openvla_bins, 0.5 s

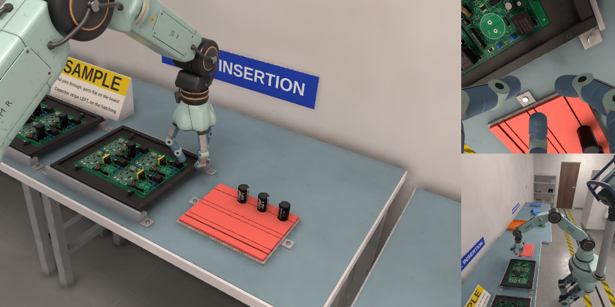R -85 9 1091, -6 84 54, 100 7 -1, 36, tips 0 -26 146, 22 13 147, -22 13 146. Base. Camera 682, 4 -84 -54

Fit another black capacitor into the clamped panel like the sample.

203 156 97 128 129 127 64 128 128 128 128 128 128 128 128 128 128 128 128
